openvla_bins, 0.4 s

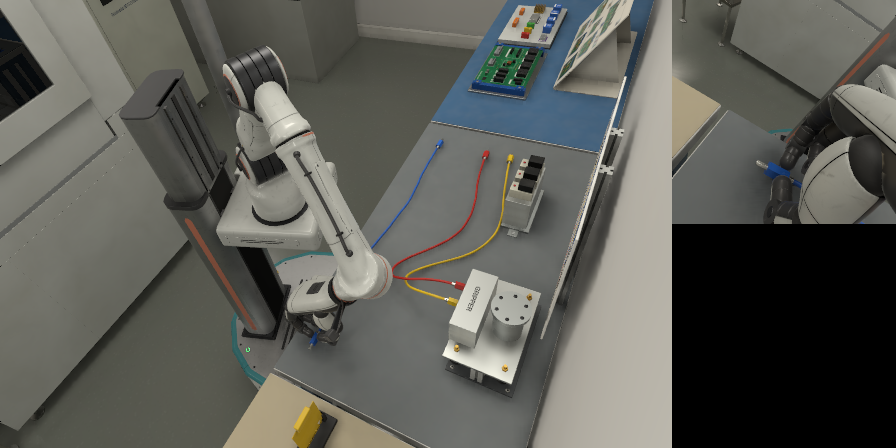R -44 262 1072, 11 73 67, -87 -25 42, 0, tips 25 50 154, 26 80 156, 9 62 101, -14 57 90, -30 56 81. Base. Camera 977, -16 -65 -74

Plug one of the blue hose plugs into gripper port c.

137 103 111 117 97 78 1 128 131 128 129 125 127 128 128 125 128 129 125 128 130 125 128 128 128
